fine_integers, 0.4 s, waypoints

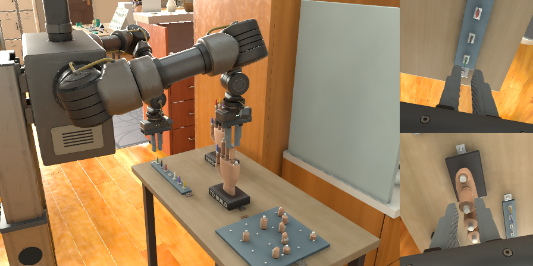R 533 -58 220, 0 0 -100, -99 -13 0, 24. L 377 290 86, 0 0 -100, -99 -13 0, 15. Base. Camera -26 -1089 749, 36 85 -39, 92 -40 -1
53258,-5760,21984,-23577,20713,60,2365,37656,28960,8638,-23590,20733,-24,1508,0,0,0

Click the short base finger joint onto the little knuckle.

53240,-6360,24042,-23589,20714,48,2365,37658,28968,8611,-23590,20732,-21,1508,13,0,0
